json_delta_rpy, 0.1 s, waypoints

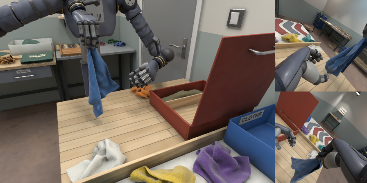R 482 -73 1160, 16 5 -99, 95 26 17, 0, tips 13 45 122, 22 47 124, 3 54 126, -13 46 122, -28 49 109. L 504 76 1007, -31 -84 -44, -94 34 0, 50, tips 15 -14 124, 21 -79 125, 4 -79 125, -13 -80 122, -28 -82 110. Base. Camera 1165 -195 1304, -81 37 -46, 41 91 1

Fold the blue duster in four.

{"right": {"position": {"x": -0.1, "y": 0.0, "z": 0.1}, "rotation": {"roll": -0.1, "pitch": 0.0, "yaw": 0.2}, "thumb": {"thumb_x": 6.5, "thumb_y": 29.6, "thumb_z": -16.8}, "index": {"index_x": -3.6, "index_y": -18.1, "index_z": -10.0}, "middle": {"middle_x": 1.5, "middle_y": -12.4, "middle_z": -6.0}, "ring": {"ring_x": 0.0, "ring_y": 0.9, "ring_z": 0.0}, "little": {"little_x": 0.1, "little_y": 0.7, "little_z": 0.0}}, "left": {"position": {"x": 0.0, "y": -17.5, "z": -0.5}, "rotation": {"roll": -0.8, "pitch": 0.1, "yaw": 1.3}, "thumb": {"thumb_x": 0.1, "thumb_y": 0.3, "thumb_z": 0.0}, "index": {"index_x": 0.0, "index_y": -0.2, "index_z": 0.0}, "middle": {"middle_x": 0.0, "middle_y": 0.6, "middle_z": -0.9}, "ring": {"ring_x": 0.0, "ring_y": 0.2, "ring_z": 0.0}, "little": {"little_x": -0.1, "little_y": 0.0, "little_z": 0.0}}, "base": {"forward": 0.1, "left": 0.0, "turn_left": 0.0}}
